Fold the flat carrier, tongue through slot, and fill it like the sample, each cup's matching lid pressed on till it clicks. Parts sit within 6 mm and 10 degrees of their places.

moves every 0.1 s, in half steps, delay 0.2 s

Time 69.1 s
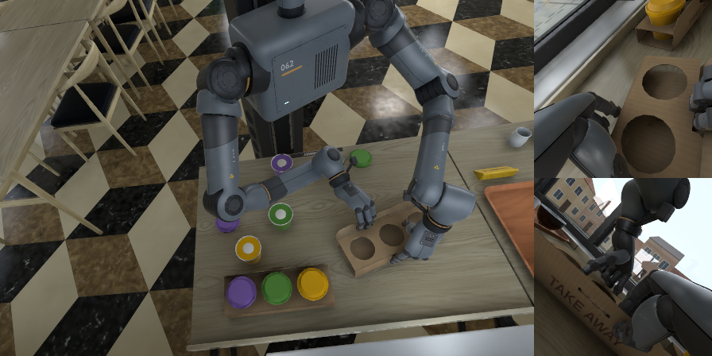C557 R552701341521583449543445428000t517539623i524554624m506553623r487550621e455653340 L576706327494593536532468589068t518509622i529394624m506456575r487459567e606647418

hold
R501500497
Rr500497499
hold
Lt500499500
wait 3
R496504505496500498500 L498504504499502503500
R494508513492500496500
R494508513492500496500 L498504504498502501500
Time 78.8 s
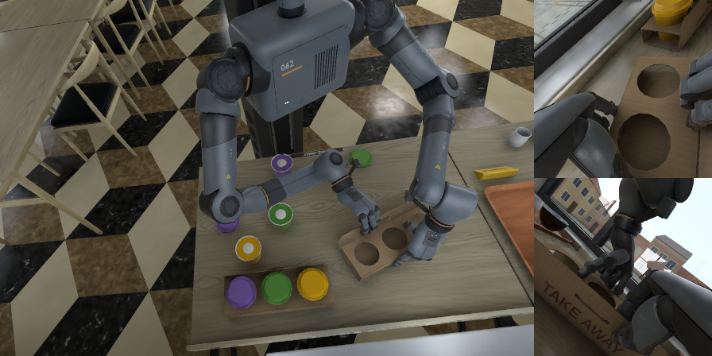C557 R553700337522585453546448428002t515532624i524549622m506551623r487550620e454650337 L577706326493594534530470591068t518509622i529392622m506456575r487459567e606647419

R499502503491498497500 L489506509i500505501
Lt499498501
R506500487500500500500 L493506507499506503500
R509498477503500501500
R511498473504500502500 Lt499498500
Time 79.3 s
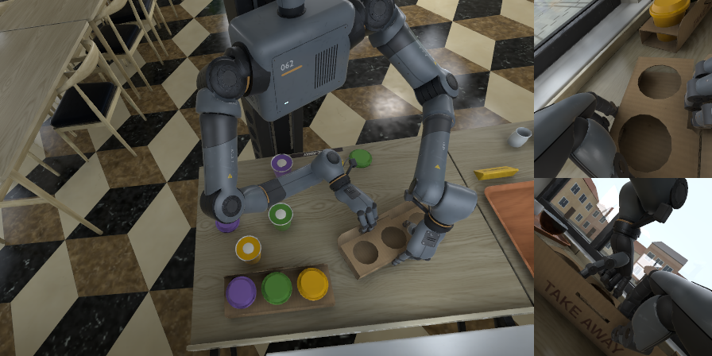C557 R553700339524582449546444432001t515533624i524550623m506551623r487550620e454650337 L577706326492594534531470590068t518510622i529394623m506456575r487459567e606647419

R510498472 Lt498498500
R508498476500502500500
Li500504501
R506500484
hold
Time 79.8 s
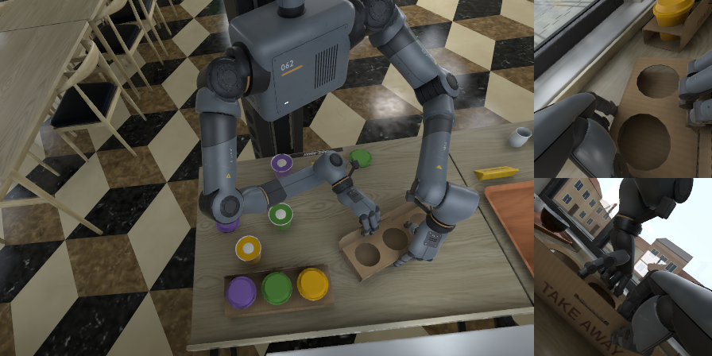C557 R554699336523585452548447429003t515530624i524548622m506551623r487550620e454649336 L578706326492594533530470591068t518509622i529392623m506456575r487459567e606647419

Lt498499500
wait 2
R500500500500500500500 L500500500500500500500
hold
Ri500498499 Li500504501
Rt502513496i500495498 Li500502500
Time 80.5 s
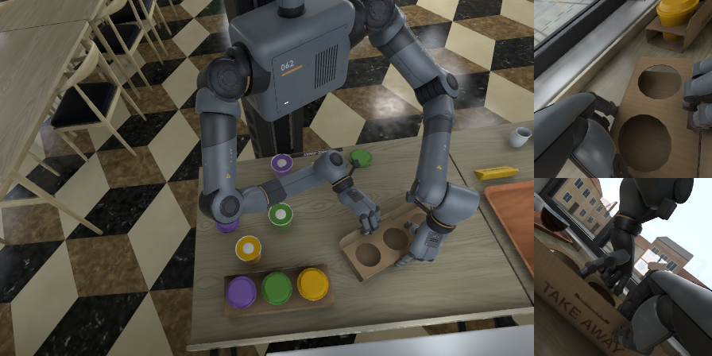C557 R554699337522585453548448429000t515534624i524550623m506551623r487550620e454649337 L578705325491594534527469591067t517509622i529395624m506456575r487459567e606647419

Li500501500
Lt500499500
Li500500499
hold
Li500499499
Li500499499
Li500499499
Li500498499
Rt502512497 Lt500499500
hold
hold
Li500498499
hold
hold
Li500498499
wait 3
Lt500500501
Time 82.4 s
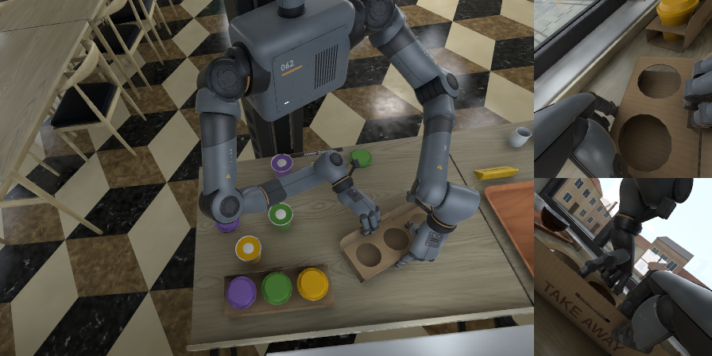C557 R554699337522585453548448429000t515534624i524550623m506551623r487550620e454649337 L578705325492594534528470591067t517508622i529393623m506456575r487459567e606647419

hold
hold
Ri500495498
Lt500499500
hold
Li500498499
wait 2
R498502501493496497500
R496504508489492495500
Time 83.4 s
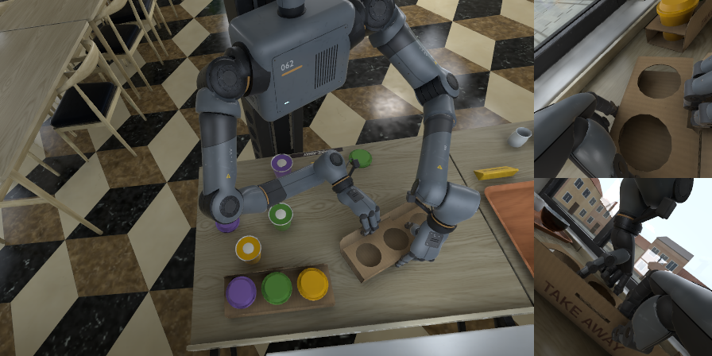C557 R554699337522585453548448429000t515534624i524550623m506551623r487550620e454649337 L578705325492594534528470591067t518508622i529393623m506456575r487459567e606647419

R493506512491494494500
R493504512495498496500i499494497
Rt502511497i499493497
Ri499491496m500499500
hold
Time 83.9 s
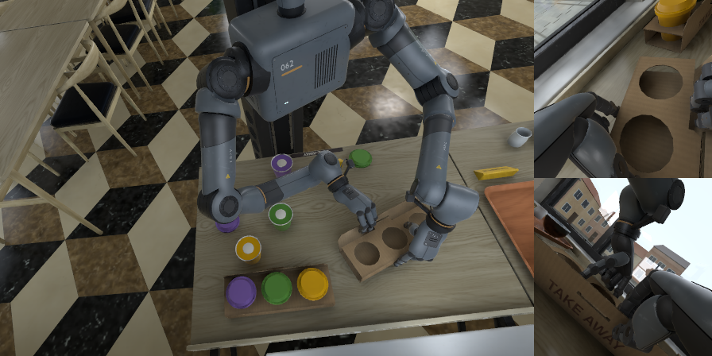C557 R552700339527582449548443434000t516536624i524551623m506551623r487550620e453650337 L578705326492594534529470591067t518508622i529393623m506456575r487459567e606647419

hold
Lt499500500
hold
Li500498498
hold
Li500497498
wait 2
L500500500502500499500
R500500500
L500500500502500499500
hold
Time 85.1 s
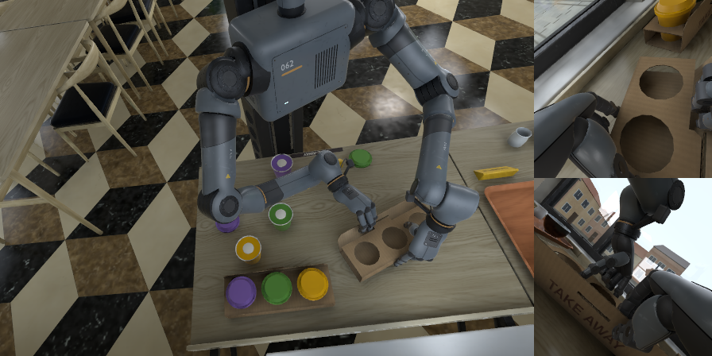C557 R552700339527582449548443434000t516536624i524551623m506551623r487550620e453650337 L578705326492594534529469591068t518509622i529393623m506456575r487459567e606647418

hold
hold
Lt499499500
Li500496498
hold
hold
hold
hold
Lt498499500
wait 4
Lt499500500
hold
Lt500499500
Lt500499500
hold
hold
Lt500499500
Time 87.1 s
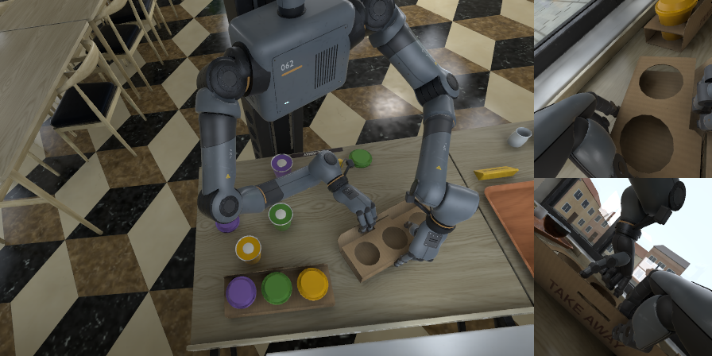C557 R552700339527582449548443434000t516536624i524551623m506551623r487550620e453650337 L578705326492593535528469591068t517509622i529393623m506456575r487459567e606647418

hold
Li500497498
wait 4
Lt500498501
hold
hold
Li500497498
Lt500499500i500498498
hold
R503498498
R504498492504502502500 Li500497498
R505496489505502504500
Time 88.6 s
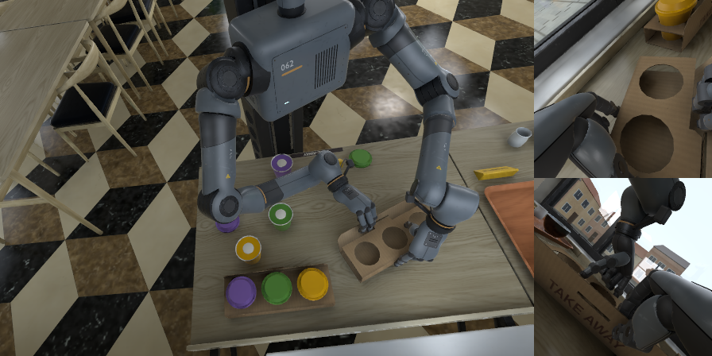C557 R552700339527582449548443434000t516536624i524551623m506551623r487550620e453650337 L578705326492593535528469591068t517509622i529393623m506456575r487459567e606647418

R506496491
R504498492503500501500
R504500492503500501500
R503500493501500502500 Lt500499500
R502500496
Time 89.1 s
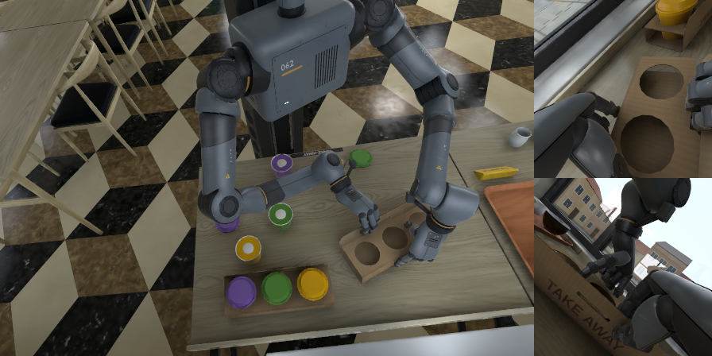C557 R553700337525584451548446431000t516536624i524551623m506551623r487550620e453649337 L578705326492593535528469591068t518509622i529392623m506456575r487459567e606647418

Li500498499
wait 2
Li500499499
Li500499499
Li500499499
hold
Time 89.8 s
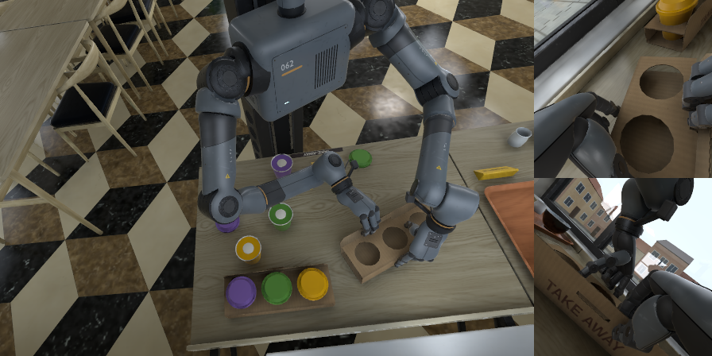C557 R554700337524584452549446431000t516535624i524551623m506551623r487550620e453649337 L578705325492593535528469591068t518509622i529392623m506456575r487459567e606647418

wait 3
R501500494
R503498491500498500500e502490492 L498502501497502502500
R506498487503498501500
R507500488 L498502501497504502500
R507500488503500501500 Lt499499500
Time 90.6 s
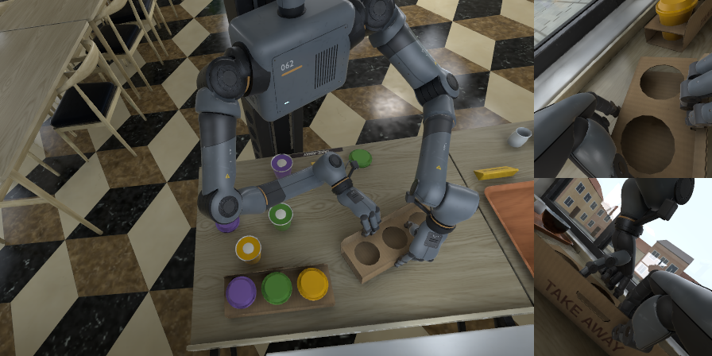C557 R554699336524584452549447431000t516535624i524551623m506551623r487550620e453648336 L578705325492594534528470591068t518509622i529393623m506456575r487459567e606647418

R507500486
R507500488501500502500 Li500499499
R504500492
hold
Li500500499
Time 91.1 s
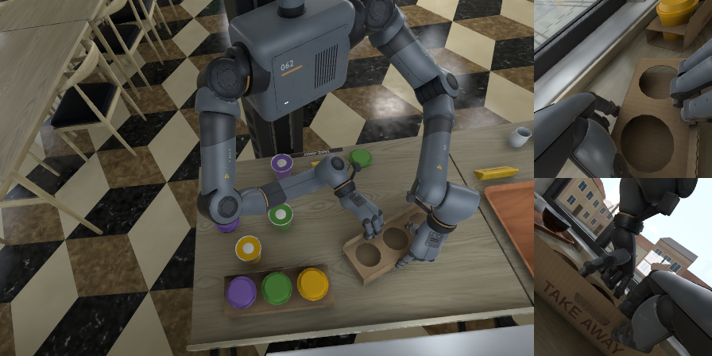C557 R555700334523586454550449430000t515534624i524550623m506551623r487550620e453647335 L578706325492594533528471591068t518509622i529392622m506456575r487459567e606647419

Lt499499500i500500499
Li500501499
R501500494
Li500501500
hold
hold
Li500502500
Li500502500
Li500502500
L494502506i500502500
Li500502500
Lt499499500
hold
hold
Li500503500
hold
hold
Rt501514496
hold
Li500503501
hold
hold
Li500504501
hold
hold
hold
hold
hold
hold
hold
hold
Li500504501
hold
hold
hold
Li499505501
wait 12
R501500494495500496500 L496500505506502498500
R501500494492498496500 L496500505514500496500
R503502493 L494500502516500494500i500504501
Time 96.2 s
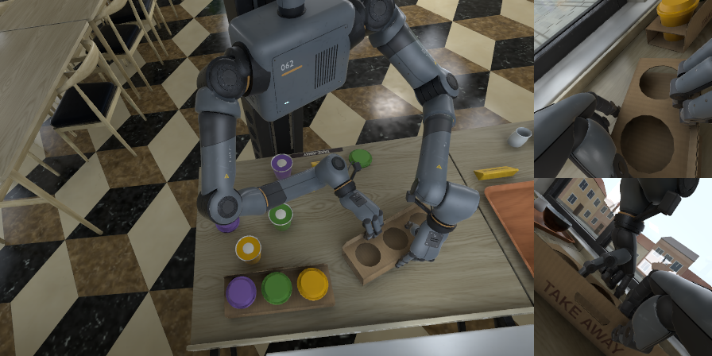C557 R555700334523586455550450429000t515534624i524550623m506551623r487550620e453647335 L578705325492594532528471592068t517509622i529392623m506456575r487459567e606647419

L492502503511502495500t500504501
R504504488500500500500 L493504504t500505500i500503500
R507506486 L493506504i500502500
R508506483501500502500 L493506504504504502500i500502500
R509506482503500501500 L492506506i500502500
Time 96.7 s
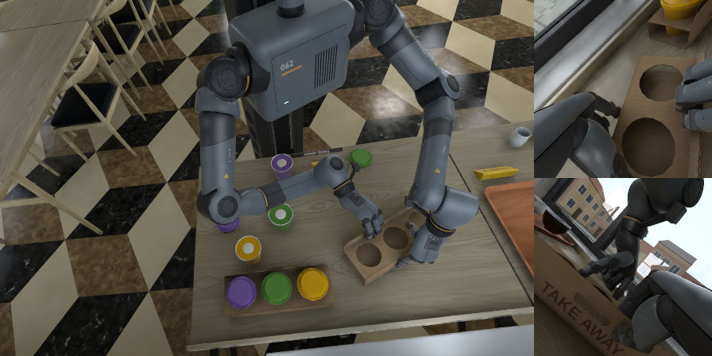C557 R555699334525585453550447431000t515534624i524549623m506551623r487550620e453647335 L578705325495592539524463590070t517511622i529394623m506456575r487459567e605645415

R508508480 Li500502500
R508508480500500500500t504518495i500498500
R506508479i500499500
R506510479
R506510479498502501500 Li499506501
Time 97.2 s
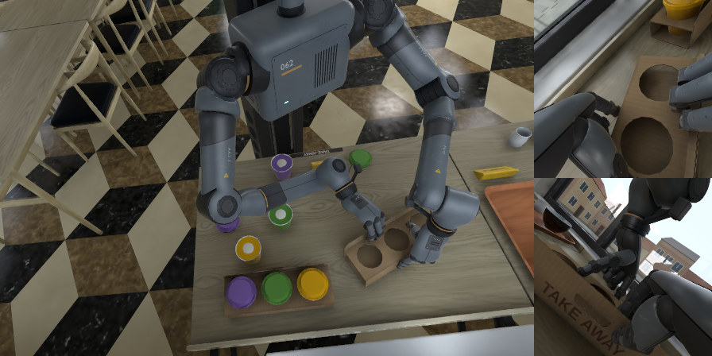C557 R556700332524586455550450430001t514531624i524548622m506551623r487550620e453647335 L579704324495592539523463590073t517513622i529391622m506456575r487459567e605645415

R506510479 Li499507502
hold
Li499508502
Li499509502
Li499509503
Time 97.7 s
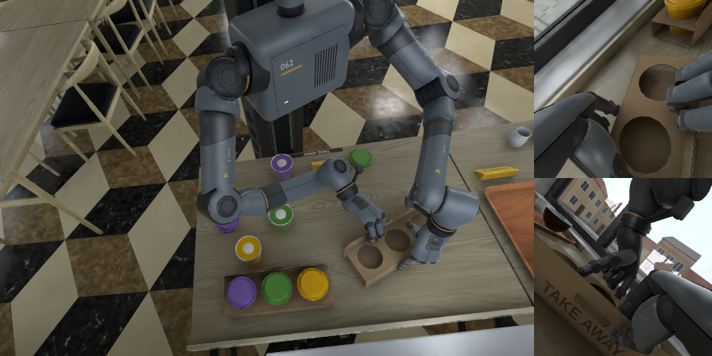C557 R557700332524587456551450429002t515531625i524548622m506551623r487550620e454647335 L579704324495592539522463590073t517513622i530390622m506456575r487459567e605645414

Li499510503
Li499510503
Li499511503
hold
Li499511503
Li499512503
hold
Li499512503
Li499513503
hold
hold
Li498513504
hold
hold
Li498514504
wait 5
Li498514504
hold
hold
Li498515504
hold
R506510479
R507508478494500499500e508494494
R508508476492500498500
R508510473
R508510473496502501500
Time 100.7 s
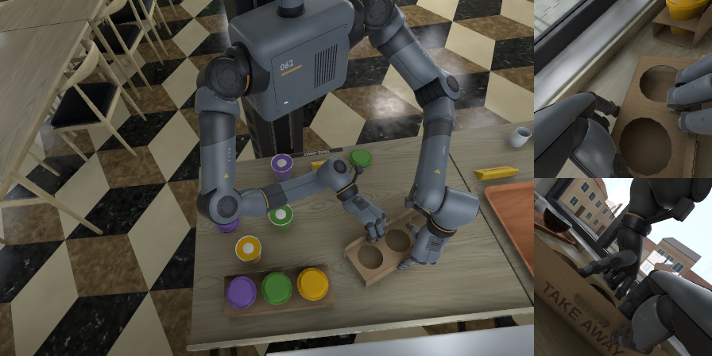C557 R557700332524586455551449430002t515530625i524547622m506551623r487550620e454646334 L579704324495592539522463590072t517513622i529392622m506456575r487459567e604645414

R508510476498502501500t503517496i500502501m500501501r500501501
R508510476t503514497i500504502
Li498516504
Ri500502501m500501500
Rr500499500
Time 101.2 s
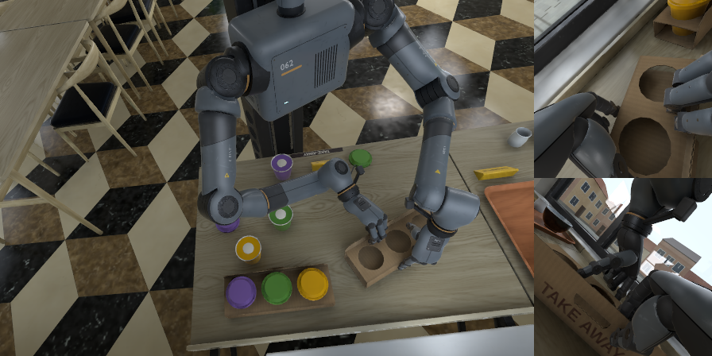C557 R558700331524586455551450430006t515528625i524549623m506551624r487551621e454646334 L579704324494592539521463591072t517513622i529392622m506456575r487459567e604645414

hold
R503510479
hold
hold
hold
Li498516504
hold
hold
Li498517504
hold
Li498517504
Li498517504
Li498517504
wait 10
Li498518504
hold
hold
R506510477
R507510474
R507508474
R506510472r500499500
R507510474
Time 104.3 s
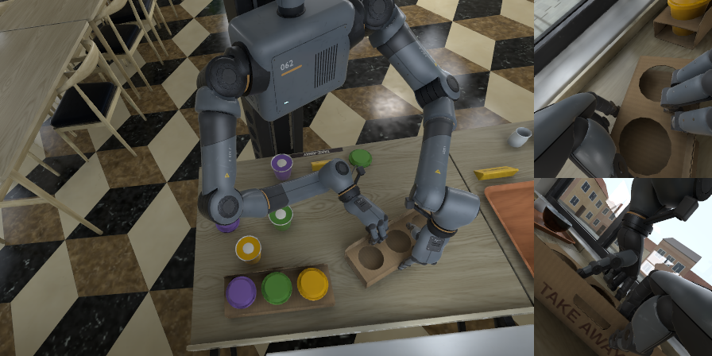C557 R558700330524586456551450430010t515525625i524550624m506552624r487550621e455646334 L579704324494592539521463591072t517513622i529392623m506456575r487459567e604645414

R505510475
Rt502520496
Rr500499500
hold
hold
hold
Rr500499500
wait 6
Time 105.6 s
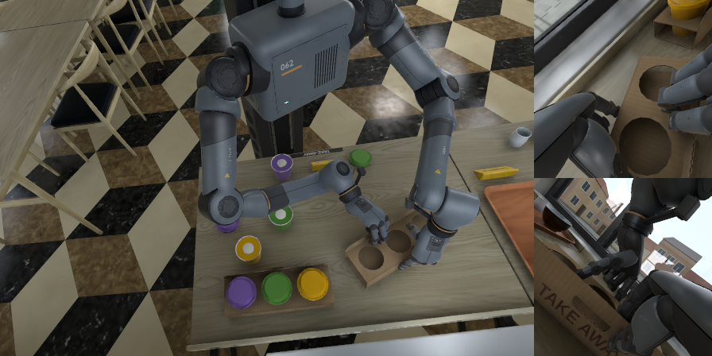C557 R558700330524587456551450430012t515523626i524550624m506552624r487547621e455646334 L579704324494592539521463591072t517513622i529392623m506456575r487459567e604645414

hold
hold
hold
hold
hold
hold
hold
Li498518504
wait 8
Li498519504
R501508483 L489508509
R496502491 L493506500
R496500493t503519496i500502500m500501500r500502500 L495506496i498517504
R498500494t502512498i501508501m500507501r499509500 L497502499i499512502
Rt502503498i501513501m500513501r499516501 L498498501i499507501
Rt502499499i501515501m500514501r498519501 L499494498i500503500
R503496493t503507498i500505500m500504500r499507500 L498484494i500498499
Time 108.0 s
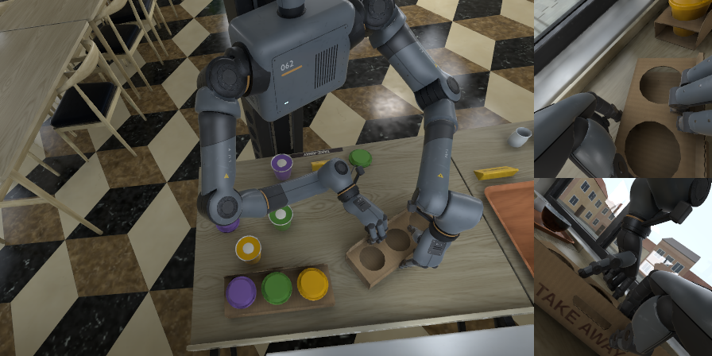C557 R557699330523586455551450430010t515527625i524553624m506554624r487550621e454646334 L579705322494592540523462590066t517513622i528403626m506456575r487459567e604645412

R501490497t503505499i501506500m500504500r499506499 L499470491i500494498
R498478504m500503500r500503499 L502454492i501492497
R493462512t502498499i501510500m500509500r499510500e496488491 L503438493i501490496
R489460512501496502500t501500499i500504500m500504500r500504500e488478486 L516438502494502499500i501489496
R485472503506490506500t500492500i501507500m500507500r499507500 L539454512484502498500i501492497
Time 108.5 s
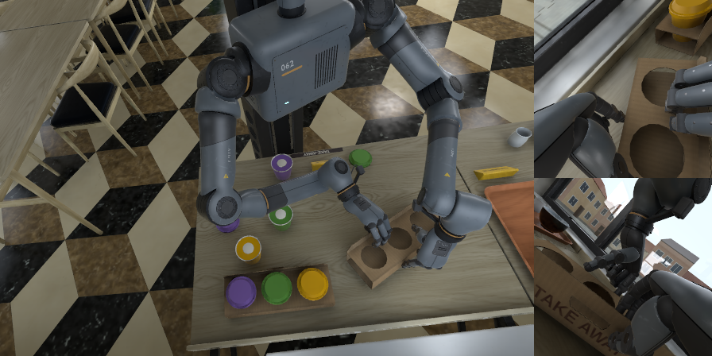C557 R557697330524586454550449431025t517526624i525567625m506567625r486567621e453645334 L580699320495591541525462589067t517513622i528404626m506456575r487459567e604642410

R484480491512484511500t499487500i501510500m500510500r499510500 L559468523476502499500
R482480483516480516500t499482501i501515500m500515500r499514500 L567468528471504500500
R479478480517478518500t499481500i502517500m500517500r499516500 L565470526473504499500
R478476481518478517500t500481500i502517500m500518500r498518500 L555474521476502499500
R478476481518478517500t500482499i501514500m500518500r499515500 L543480517480502499500
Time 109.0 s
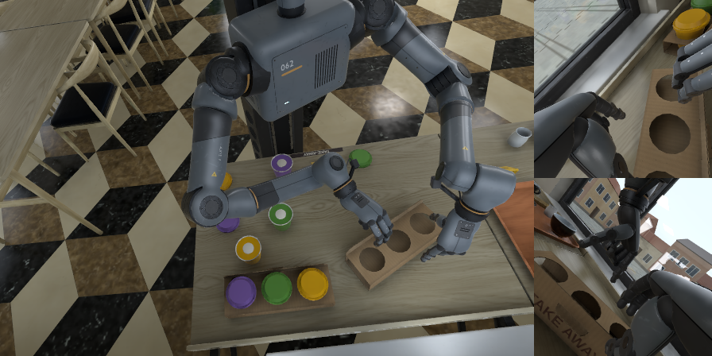C557 R553689330522590463561458433051t517514624i527581625m506581625r484581621e446636329 L591687323496597526527476593069t517513622i529398625m506456575r487459567e612640421

R478478481518476517500t500485498i501511499m500515499r499513500 L532486512486502497500
R481478482516478513500i501507499 L520492508492502498500
R483480485513482513500i501506499m500504500r499506500 L509496503
R487486487512486511500
R492490491508490509500e494462494
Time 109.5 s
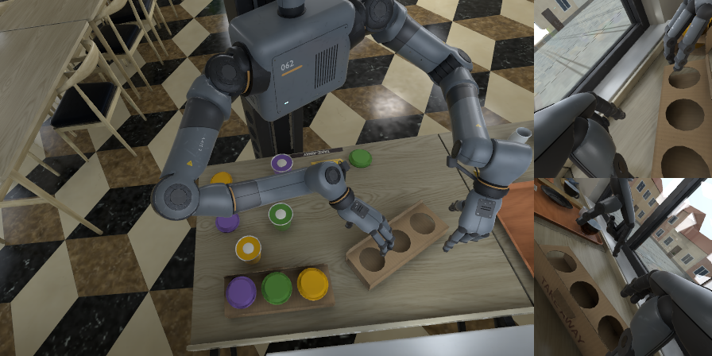C557 R547683326513597482579478443096t517488622i529603624m506605624r482603621e436619326 L601682327498600510529491595069t517513622i529398625m506456575r487459567e617640433

R494494494505494504500r500501500e498474497
hold
hold
hold
R500500500
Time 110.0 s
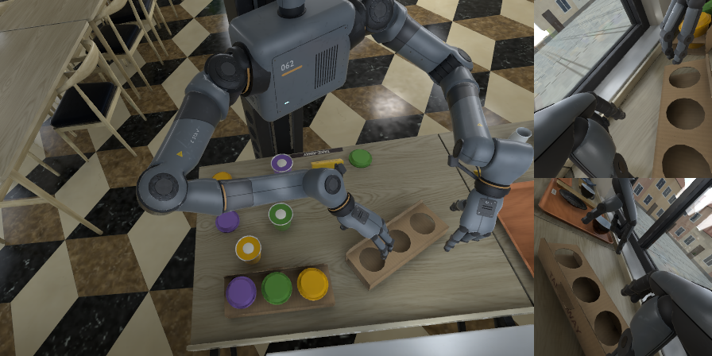C557 R545681324509599489585487449096t516487622i529605624m506607625r482607621e434611325 L602682327498600510529491595069t517513622i529398625m506456575r487459567e617640433

hold
hold
hold
hold
hold
hold
hold
hold
hold
hold
hold
hold
hold
hold
hold
hold
hold
hold
hold
hold
hold
hold
hold
hold
hold
hold
hold
hold
hold
hold
hold
hold
hold
hold
hold
hold
hold
hold
hold
hold
hold
hold
hold
hold
hold
Li500497499
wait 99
Lm500500508
Li500498499m500491528
Lm500465545
Lm500443539
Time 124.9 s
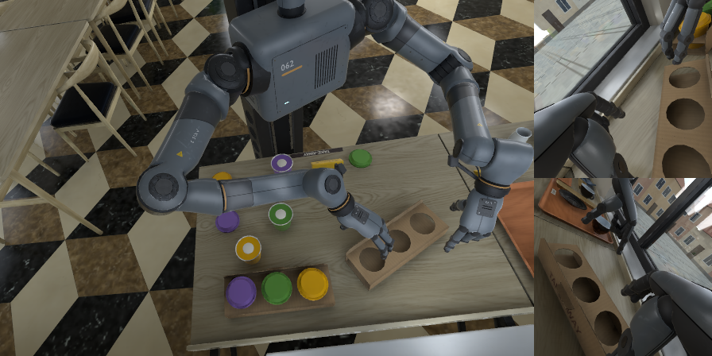C557 R545681324509599489585487449096t516487622i529605624m506607625r482607621e434611325 L602682327498600510529491595070t517513622i529396624m506457580r487459567e617640433

Lm500453522
Lm500470504
Lm500486500
hold
hold
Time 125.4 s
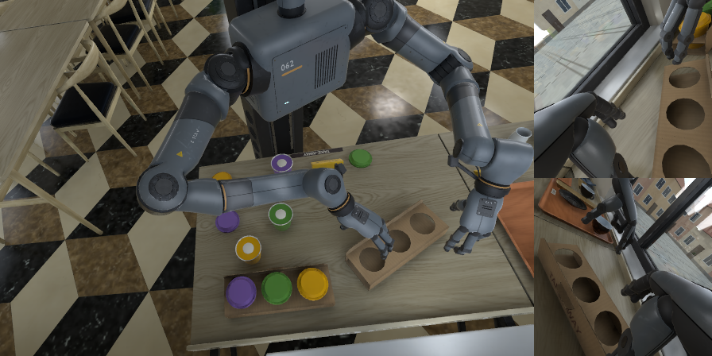C557 R545681324509599489585487449096t516487622i529605624m506607625r482607621e434611325 L602682327498600510529491595096t517513622i529398625m506397625r487459567e617640433

B499500498
B494500491
B488500479
L496498501 B481501466
R494496502 B474501455
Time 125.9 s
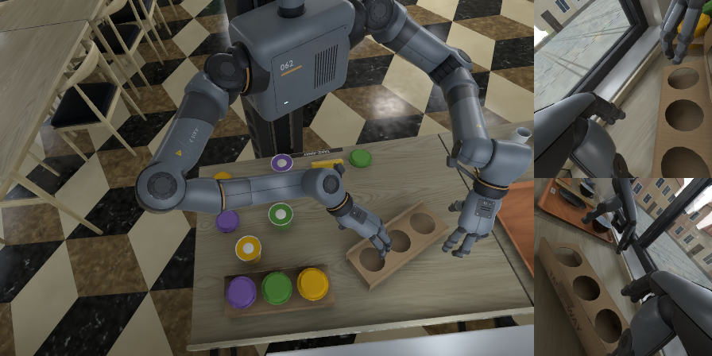C557 R543681324508599489584487448096t516487622i529605624m506607625r482607621e433611326 L600682326498599510530491595096t517513622i529398625m506393625r487459567e616640433

R494498502 B468502446
L497498502 B463502439
B459502432
R499498503 B456503428
B454503423
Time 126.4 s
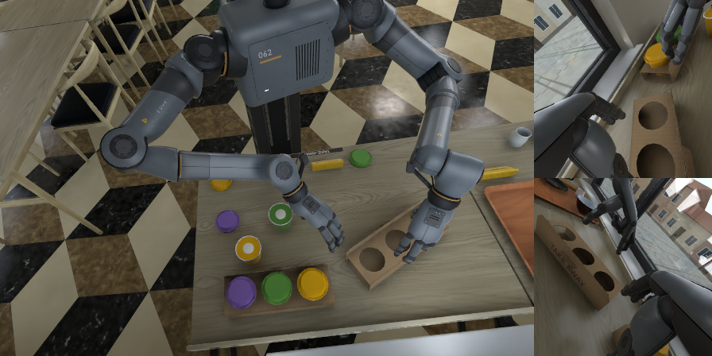C557 R513681332506599488573487432096t516487622i529605624m506607625r482607621e408611352 L569682323500599510548491587096t517513622i529398625m506393625r487459567e607640425

R498498501 L498498501 B453504420
B453504421
B454503424
B456503429
B460503433
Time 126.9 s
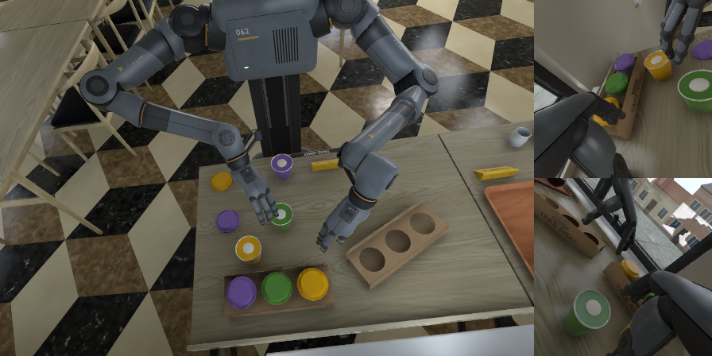C557 R471681356502599486550487414096t516487622i529605624m506607625r482607621e378611405 L522682331503600509571491569096t517513622i529398625m506393625r487459567e589640417

B464503438
B468502448
L502500499 B474501459
R503502498 B480501469
L505502497 B487501479
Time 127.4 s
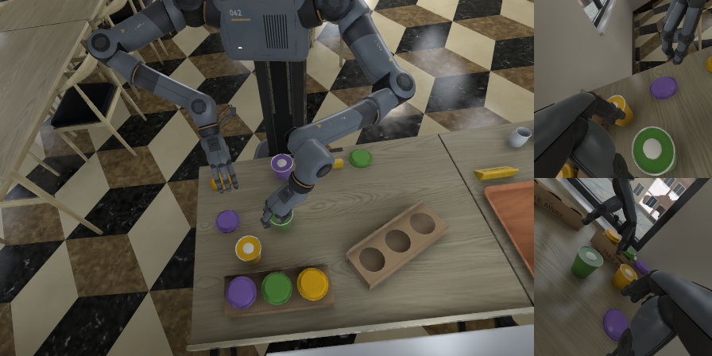C557 R446681383499599486529487405096t516487622i529605624m506607625r482607621e365611454 L489682347505600508585491551096t517513622i529398625m506393625r487459567e573640415

R502502496 B494501490
L502502496
hold
hold
hold
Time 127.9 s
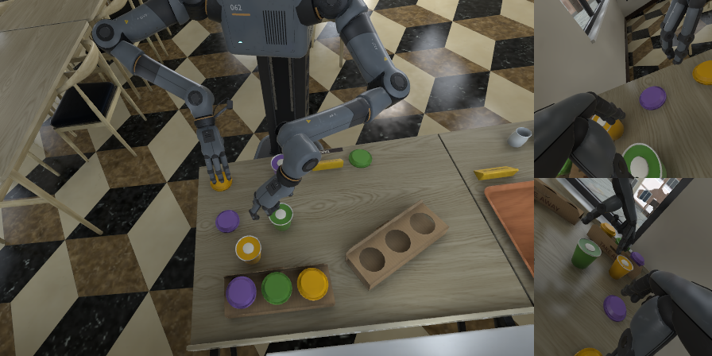C557 R442681389499599486524487404096t516487622i529605624m506607625r482607621e364611468 L484682351506600508588491547096t517513622i529398625m506393625r487459567e570640416

R501498502
hold
hold
hold
hold
